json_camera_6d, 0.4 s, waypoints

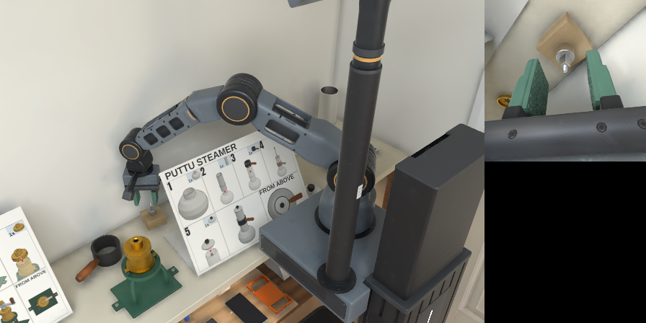R -278 107 1414, 3 81 59, -100 3 1, 42. Base. Camera 1040, -2 -80 -60
{"arm": {"position": [-0.278, 0.107, 1.414], "rotation": [0.004, 0.588, -0.809, -1.000, 0.025, 0.014], "gripper": 0.042}, "base": [0.000, 0.000, 0.000]}

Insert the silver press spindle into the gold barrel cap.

{"arm": {"position": [-0.272, 0.148, 1.466], "rotation": [0.028, 0.595, -0.803, -0.999, 0.040, -0.004], "gripper": 0.042}, "base": [0.000, 0.000, 0.000]}
